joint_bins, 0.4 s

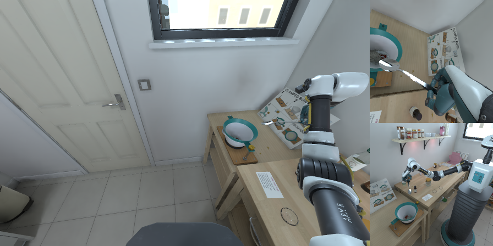R joints 54 39 72 17 -106 6, 506 -558 332, -25 1 -97, 86 -46 -22, 4, tips 17 32 107, 18 58 108, 7 44 65, -10 42 57, -22 41 52. Torso joints 428. Base. Head 0 41. Camera 77 -6 719, 75 0 -66, 0 -100 0

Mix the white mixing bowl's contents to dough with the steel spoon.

128 128 129 128 128 128 0 128 128 128 128 128 128 128 128 128 128 128 128 128 128 128 128 128 128 128 128 128
